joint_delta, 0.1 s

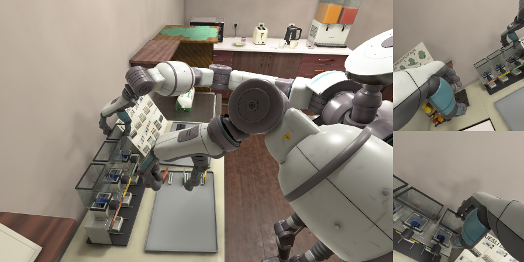R joints 106 41 -75 78 -122 79 -130, 914 -276 310, 1 1 -100, 97 -24 1, 50, tips 21 23 153, 33 94 154, 9 94 154. L joints 125 54 -80 109 76 -77 46, 716 188 490, 16 -3 -99, -97 20 -16, 50, tips 21 -23 153, 34 -93 154, 9 -93 154. Torso joints 519. Base. Camera 727 517 867, -15 -79 -59, -98 18 1

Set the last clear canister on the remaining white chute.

R500500500499500499499485t502523495i499488498m500489498 Lt500500500 B500500500
